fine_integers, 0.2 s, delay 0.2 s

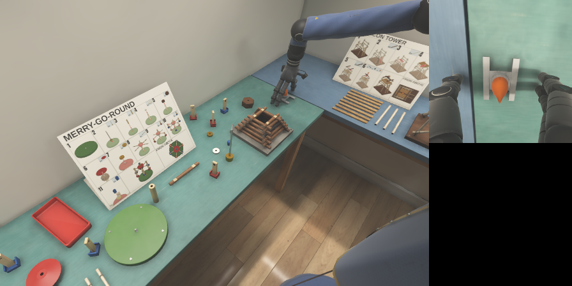R 960 -211 26, 0 0 -100, -43 90 0, 152, tips 0 -90 177, 15 88 179, -15 88 179. Base. Camera 81 534 783, 64 -25 -72, -35 -94 1
95999,-21132,2591,-6970,30622,58,15230,0,-9027,17729,1517,8770,17868,-1517,8758,17857,0,0,0

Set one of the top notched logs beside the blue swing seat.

95749,-20831,9896,-7237,30557,79,12071,0,-7352,17691,1517,6778,17847,-1517,6765,17837,1,-6,0
